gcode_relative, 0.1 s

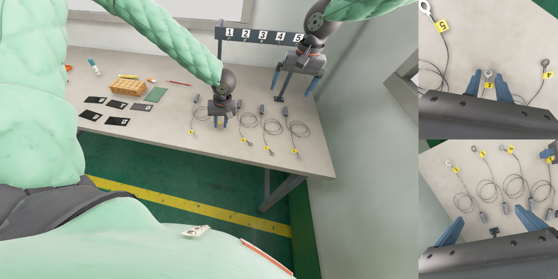R 689 -90 190, 0 0 -100, 0 100 0, 110. L 588 136 23, 0 0 -100, -32 95 0, 30. Camera 133 26 521, 57 21 -79, 34 -94 0

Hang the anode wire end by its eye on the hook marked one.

T2 G91 G1 X0.0 Y0.3 Z-3.1
